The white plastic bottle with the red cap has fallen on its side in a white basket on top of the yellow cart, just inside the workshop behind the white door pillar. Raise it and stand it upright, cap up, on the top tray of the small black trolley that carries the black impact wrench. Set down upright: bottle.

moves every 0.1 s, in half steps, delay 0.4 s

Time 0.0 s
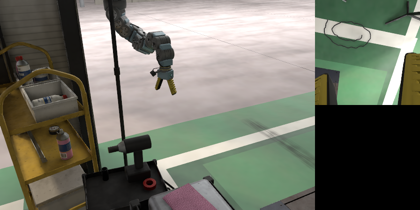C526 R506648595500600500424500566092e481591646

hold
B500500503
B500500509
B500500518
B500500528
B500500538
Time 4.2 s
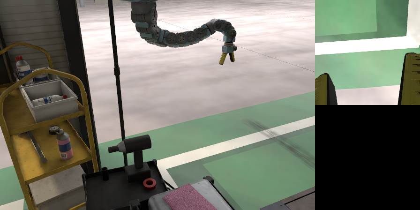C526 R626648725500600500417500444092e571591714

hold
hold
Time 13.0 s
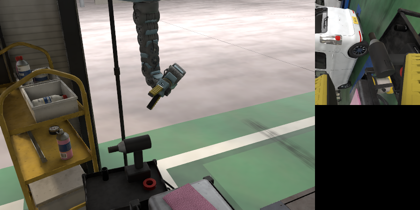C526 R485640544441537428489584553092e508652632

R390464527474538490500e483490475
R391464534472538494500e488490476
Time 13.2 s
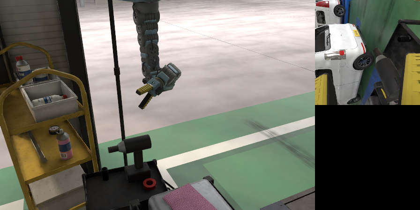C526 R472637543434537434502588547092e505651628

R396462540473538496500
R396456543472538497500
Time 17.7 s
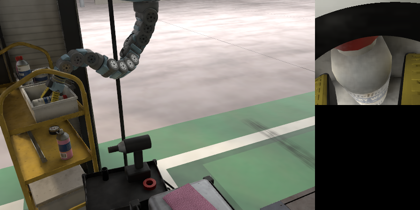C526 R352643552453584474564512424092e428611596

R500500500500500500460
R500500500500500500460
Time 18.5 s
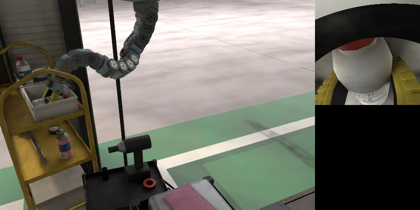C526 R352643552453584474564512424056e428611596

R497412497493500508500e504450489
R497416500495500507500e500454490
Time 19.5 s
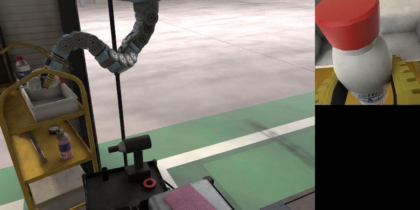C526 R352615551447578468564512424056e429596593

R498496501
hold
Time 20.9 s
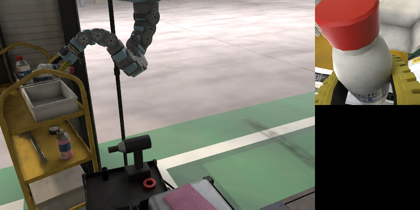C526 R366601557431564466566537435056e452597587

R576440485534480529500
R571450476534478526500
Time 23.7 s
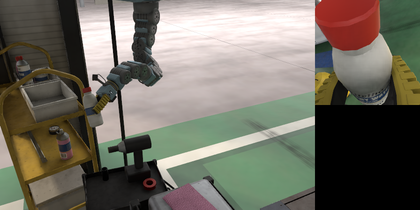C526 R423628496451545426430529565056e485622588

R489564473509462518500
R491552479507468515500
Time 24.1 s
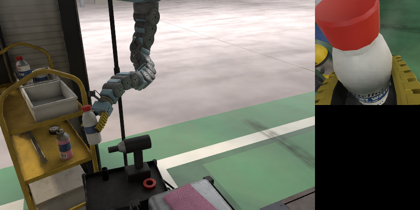C526 R422645487467547418410509542056e473628589

R493514495
hold
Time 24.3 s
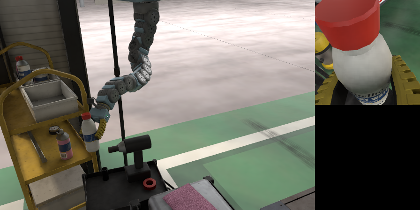C526 R421652484475548416404501530056e465630589

hold
hold
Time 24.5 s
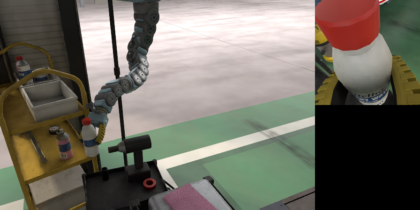C526 R421657482480549415402497521056e459631589

R499500498
R499508498e498506501
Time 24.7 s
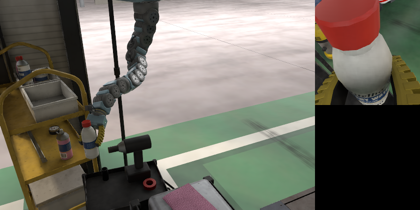C526 R421658482482549415402496518056e456631589

R500524500e497518503
R501540502e500536503
R501546502e500546500
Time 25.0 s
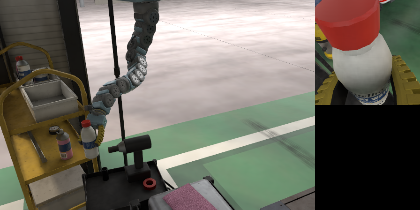C526 R420658482482549415402496518056e456631589

R502538499e500544500
R499528498e502536499
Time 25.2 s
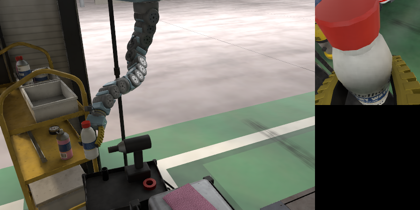C526 R420659482482549415402496518056e456632589

R500514500e503520500
hold
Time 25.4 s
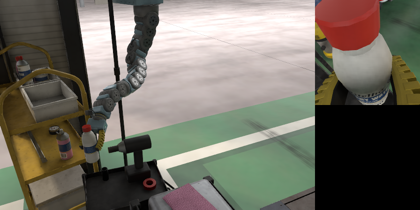C526 R420665482482549415402496518056e456636589

hold
hold
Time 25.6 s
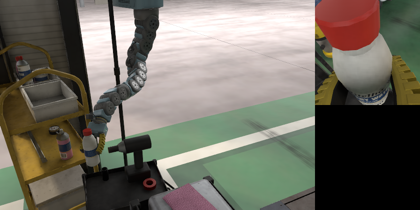C526 R420669482482549415402496518056e456641589

hold
R496510498
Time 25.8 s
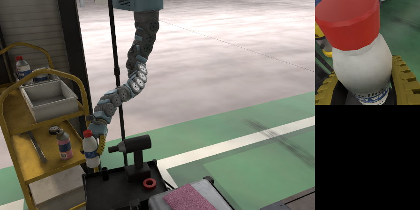C526 R420670482482549415402496518056e456643589

R492524499503502500500
R488534502
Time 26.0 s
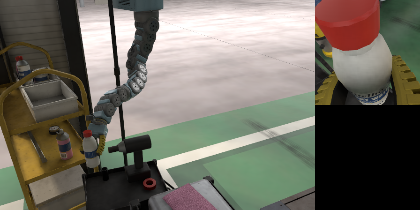C526 R420670482482549415402496518056e456643589

R490538500502504499500
R491544502
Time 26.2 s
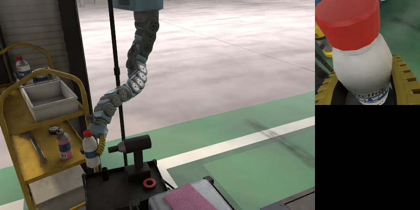C526 R420671482482549415402496518056e456643589

R497548500
R503552500503498500500
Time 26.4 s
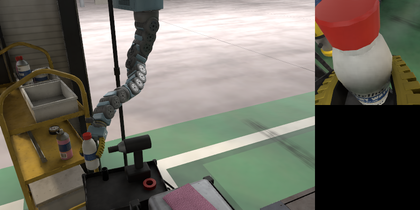C526 R419674482482550416402496519056e455644589

R506548498
R512546493501496502500
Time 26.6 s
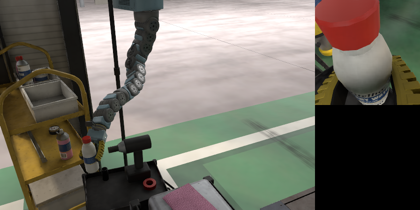C526 R418678482481551416402496520056e453646589

R521544488503494503500
R521534485504492505500
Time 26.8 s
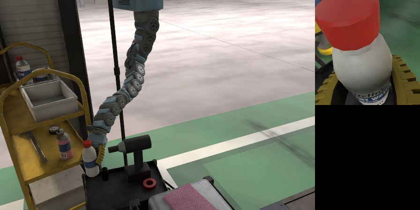C526 R418685482481551416402496520056e452648589

R523530487504492505500
R521524488503494503500
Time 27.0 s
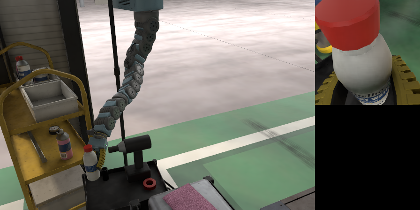C526 R419691482481552416402496519056e450649589

R520522489504494502500
R509516492
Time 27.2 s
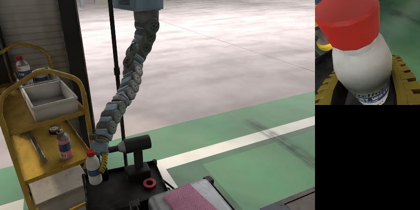C526 R421695480482552416402494517056e449650588

R505516496501498502500
R504514502
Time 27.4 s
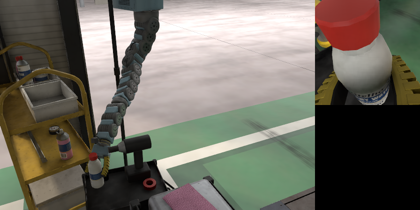C526 R424699479484553417401492514056e447650587

R500506500
hold
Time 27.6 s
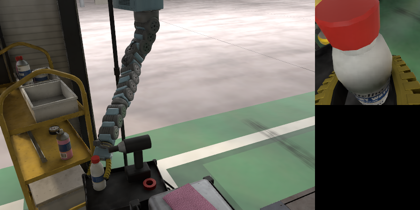C526 R425701477485553417401491512056e447649585

hold
hold
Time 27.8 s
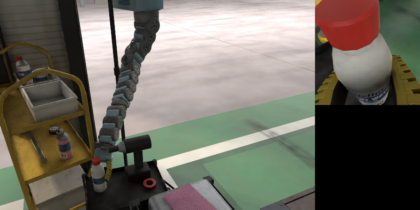C526 R426703477485554417401490511056e446649584

R498504501500500500525
hold
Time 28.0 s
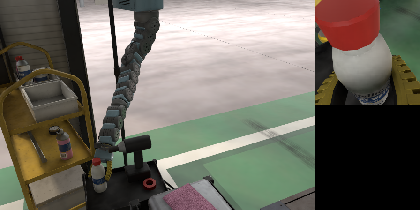C526 R426703477485554417401491511056e446649584

hold
hold
R502498509
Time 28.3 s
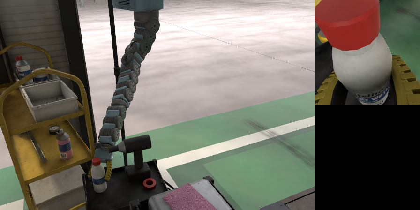C526 R426703477485554417401491511056e446649584

R504492525
R507486538e528516541
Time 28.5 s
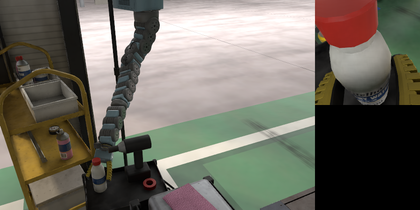C526 R426704477485554417401491511080e446649584

R508480542e534510542
R506476542
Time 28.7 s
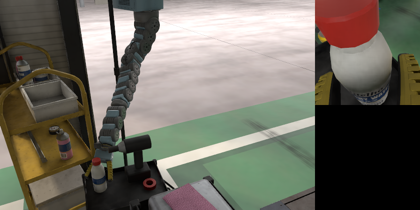C526 R426704477485554417401491511081e446649584

R504474543
R504472543
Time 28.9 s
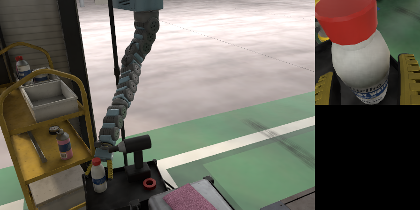C526 R426703480485554417401491511081e448651587

R503470542
R504472543
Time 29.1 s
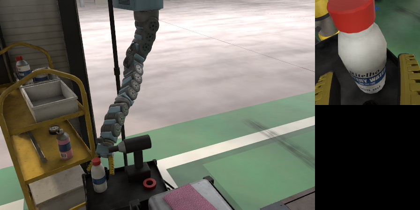C526 R427700485485554417401491511081e452652592

R505468550
R504460556
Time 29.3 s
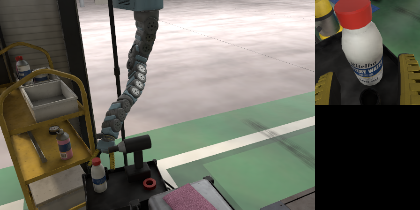C526 R428698490486554417401491511081e458652596

R504464556
R502466550e536500520
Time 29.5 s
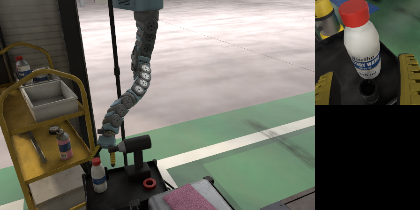C526 R428694495485553417401491512081e464652598

R500472531e520510515
R502486509
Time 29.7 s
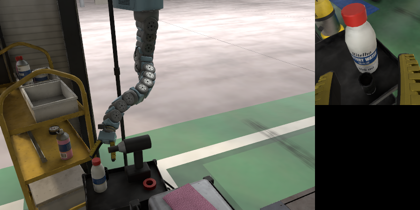C526 R428690500486553417401491511081e470651601

hold
hold
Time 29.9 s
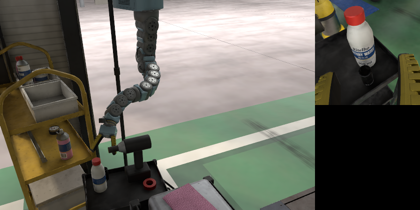C526 R428686507486554417401491511081e476648603

R502498499
hold
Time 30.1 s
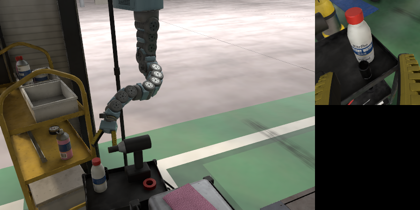C526 R428683512485554417401491512081e479650605

hold
R502498499
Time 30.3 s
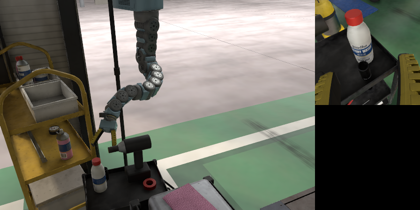C526 R427683512485554417401491512081e479650605

hold
hold
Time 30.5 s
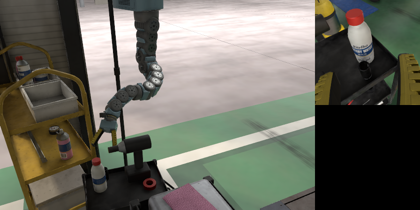C526 R428682511485554417401491512081e479650605

hold
hold
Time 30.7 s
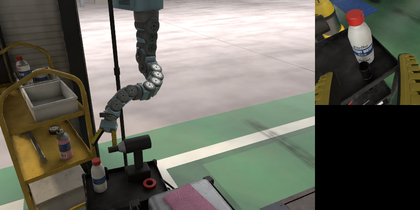C526 R428682511485554417401491512081e479650605

hold
hold
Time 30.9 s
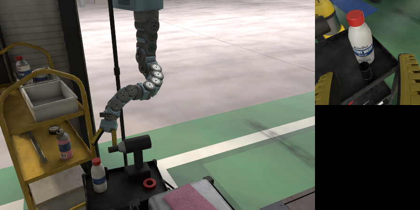C526 R428682511485554417401491512081e479649605

hold
hold
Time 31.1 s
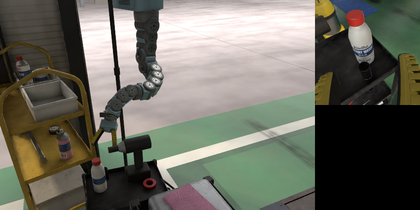C526 R428682511485554417401491512081e479649605

hold
hold
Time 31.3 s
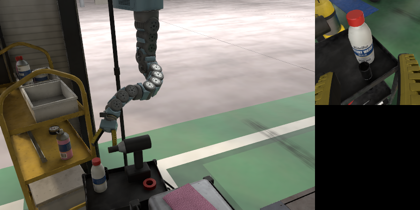C526 R428682511485554417401491511081e479649605

hold
hold
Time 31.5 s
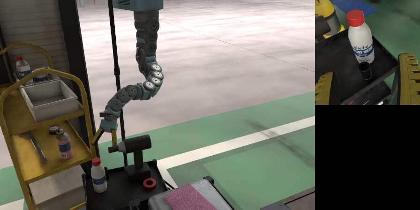C526 R428682511485554417401491511081e479649605

done
